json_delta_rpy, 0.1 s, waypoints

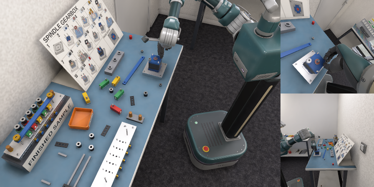R 454 -154 106, -1 1 -100, -19 -98 -1, 7, tips 14 35 124, 24 58 124, 6 57 124, -10 42 56, -22 42 51. Base. Camera 713 699 915, -11 -60 -79, -99 17 0

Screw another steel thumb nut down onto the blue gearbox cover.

{"arm": {"position": {"x": 0.5, "y": -2.3, "z": 0.2}, "rotation": {"roll": -0.4, "pitch": 0.5, "yaw": -18.5}, "grip": 0.00, "thumb": {"thumb_x": 3.2, "thumb_y": 10.4, "thumb_z": -3.4}, "index": {"index_x": -1.2, "index_y": -2.7, "index_z": -0.6}, "middle": {"middle_x": 0.0, "middle_y": -1.9, "middle_z": -0.9}, "ring": {"ring_x": 0.6, "ring_y": -1.0, "ring_z": 1.1}, "little": {"little_x": 0.6, "little_y": -0.6, "little_z": 0.2}}, "base": {"forward": 0.4, "left": 0.1, "turn_left": 0.0}}
